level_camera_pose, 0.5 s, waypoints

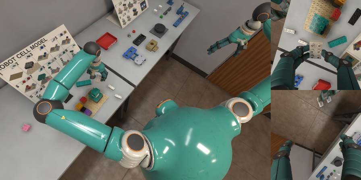R 541 531 511, 0 100 1, -100 0 8, 126, tips 0 -75 146, 12 74 147, -12 74 147. L -133 728 428, 0 100 1, -99 0 17, 25, tips 0 21 145, 12 -21 146, -12 -21 146. Base. Camera 875, 11 89 44, 99 -12 0
R635633378500600501400500508126t500500500i500500500m500500500 L467682357500600501401500517025t500500500i500500500m500500500 B500500500

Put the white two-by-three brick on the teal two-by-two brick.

L463679342499600500415499553011t500469484i500526489m500526489
